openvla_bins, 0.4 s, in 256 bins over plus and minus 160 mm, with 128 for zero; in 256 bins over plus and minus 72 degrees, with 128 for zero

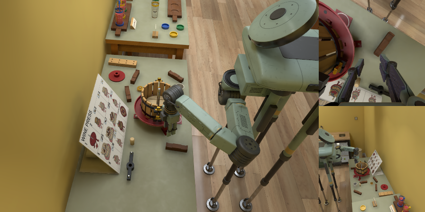R 45 112 1303, -5 65 76, 44 70 -56, 42. Base. Camera 1180, 6 -66 -74

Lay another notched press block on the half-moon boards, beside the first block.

138 156 139 124 159 162 90 128 128 128
